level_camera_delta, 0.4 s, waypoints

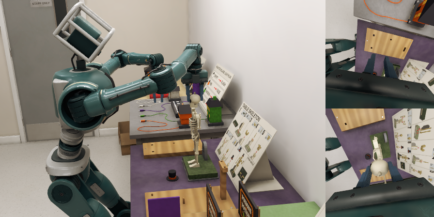R 120 430 1520, 0 100 0, 100 0 9, 46. L -48 502 1778, 0 100 0, 100 0 9, 25. Base. Camera 775, -2 30 96, 100 5 0

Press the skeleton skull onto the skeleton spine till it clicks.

R500505501500500500490 L500500500500500500500 B500500500
